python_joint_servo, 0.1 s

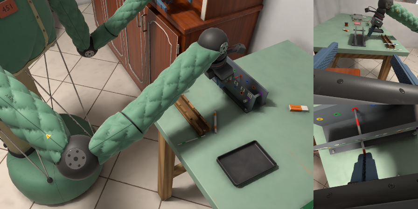R joints 59 12 -60 90 -127 90 13, 825 152 852, 22 26 -94, 77 -63 0, 3. L joints -3 14 42 129 93 -81 129, 552 456 952, 72 -69 -7, -69 -71 -12, 110. Torso joints 613. Camera 877 -601 1526, -25 63 -74, 93 37 0
right.servo_j([1.031, 0.208, -1.049, 1.578, -2.219, 1.571, 0.228])
right.gripper.move(0.003)
left.servo_j([-0.049, 0.248, 0.733, 2.250, 1.624, -1.416, 2.258])
left.gripper.move(0.110)
torso.move(0.613)

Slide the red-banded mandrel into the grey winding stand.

right.servo_j([1.033, 0.206, -1.049, 1.575, -2.220, 1.567, 0.227])
right.gripper.move(0.000)
